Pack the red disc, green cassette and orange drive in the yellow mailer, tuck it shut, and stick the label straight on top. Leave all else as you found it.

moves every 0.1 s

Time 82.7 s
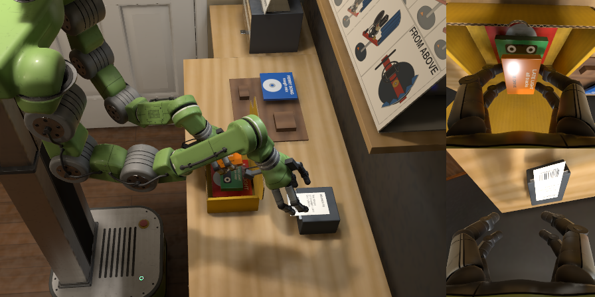C550 R552755424556582489519500598070t518457647i518542647m482542647r482458647e451743438 L508787479549587503495500600050t518533647i518467647m482468646r482534647e426769521

L501505501500500505500
L503509501499500509500
L504512501499500513500
L505515502499500513500
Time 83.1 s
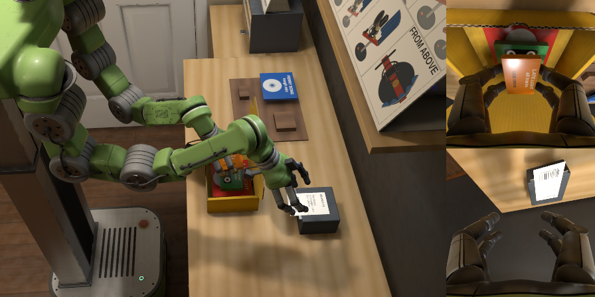C550 R552755424556582489519500598070t518457647i518542647m482542647r482458647e451743438 L509790479539592502495500600050t518533647i518467647m482468646r482534647e431766520

L504517501499500512500
L502518501499500509500
L500516501499500505500
L499511501499500503500
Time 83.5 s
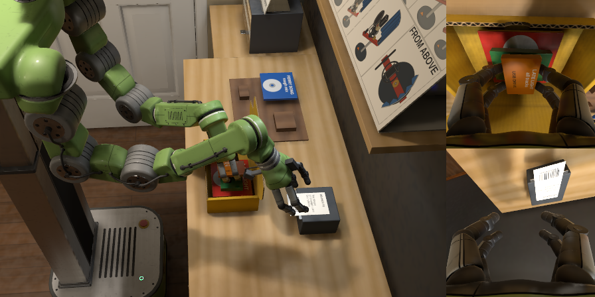C550 R552755424556582489519500598070t518457647i518542647m482542647r482458647e451743438 L511799479524597502495500600050t518533647i518467647m482468646r482534647e435765519

L498507501t500492498i500511498m500511498r500488498
L499503501t500497499i500504499m500504499r500496499
Lt500501500i500499500m500499500r500501500
Lt500501500m500499500r500501500
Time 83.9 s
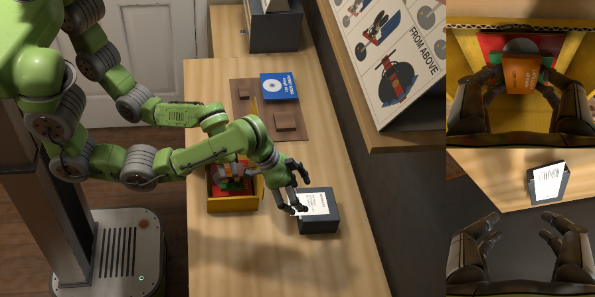C550 R552755424556582489519500598070t518457647i518542647m482542647r482458647e451743438 L511800479523597501495500600051t518534647i518467646m482467646r482535647e436765519

Lt500502500i500498500m500498500r500501500
Lt500502500i500497500m500498500r500502500
Lt500506500i500493501m500494500r500505500
Lt500506500i500492501m500495500
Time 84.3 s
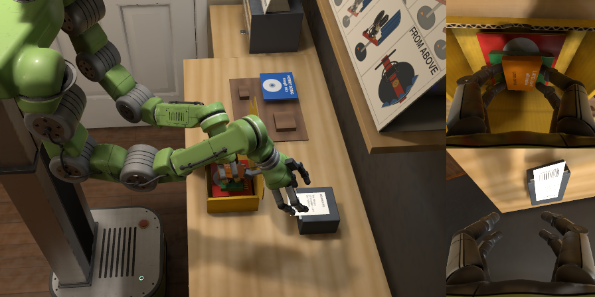C550 R552755424556582489519500598070t518457647i518542647m482542647r482458647e451743438 L511801479522597501495500600056t518537646i518465646m482464646r482537647e436765519

Lt500506500i500492501r500503500
L499501501t500502500i500491501
Lt500499500i500492501
hold
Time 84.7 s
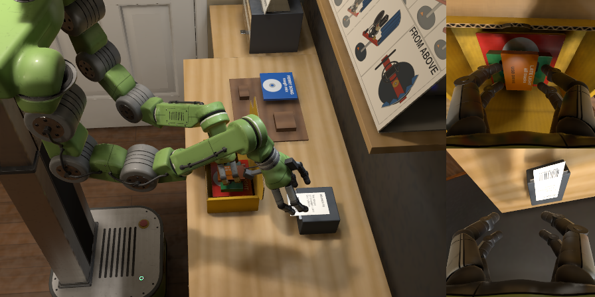C550 R552755424556582489519500598070t518457647i518542647m482542647r482458647e451743438 L511800479522597501495501600066t518541646i518459647m482461646r482540647e436765519

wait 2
Li500498500
L498499501
L498495501501500499500i500499500
L499487502501502495500
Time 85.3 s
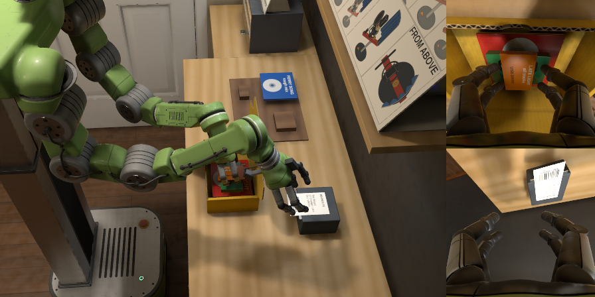C550 R552755424556582489519500598070t518457647i518542647m482542647r482458647e451743438 L511800479523597501495500600068t518540646i518456647m482461646r482540647e435765519

L498479504500505490500i500503500
L496474507500507486500t500503500i500501500m500497500r500503500
L496472511500509482500
L496472514500508483500t500502500i500499500m500497500
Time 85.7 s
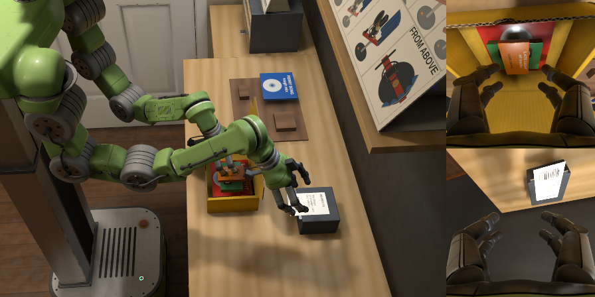C550 R552755424556582489519500598070t518457647i518542647m482542647r482458647e451743438 L510789482541591497505501600069t518542646i518458647m482459646r482542647e428768523

L496473516500507486500
L497475517500504491500
L498477518500502495500
L498481515
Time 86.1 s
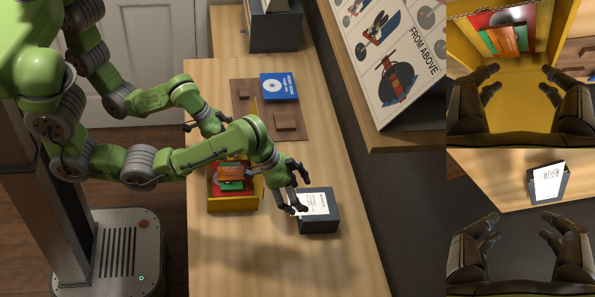C550 R552755424556582489519500598070t518457647i518542647m482542647r482458647e451743438 L510778489554584493512500599070t518543646i518457647m482457646r482543647e423770528

L498487511
L499493506
L499497503
hold
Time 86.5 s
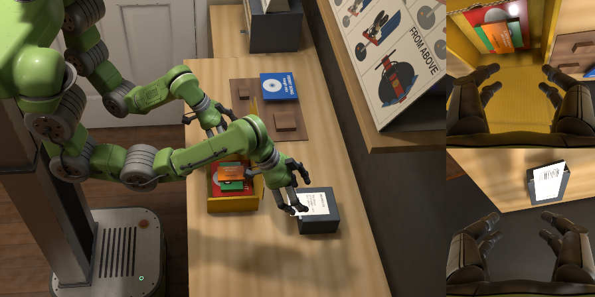C550 R552755424556582489519500598070t518457647i518542647m482542647r482458647e451743438 L510775492554584493512500599070t518543646i518457647m482457646r482543647e423769528

hold
hold
B496498500
B486491500
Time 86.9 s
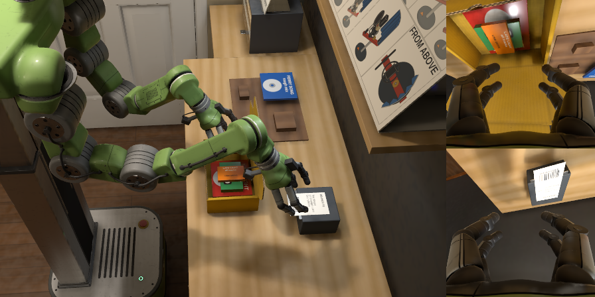C550 R552756424556582489519500598070t518457647i518542647m482542647r482458647e450743438 L509775492554584493512500599070t518543646i518457647m482457646r482543647e423769528

B473482500
B464476500
B461475500
B465477499
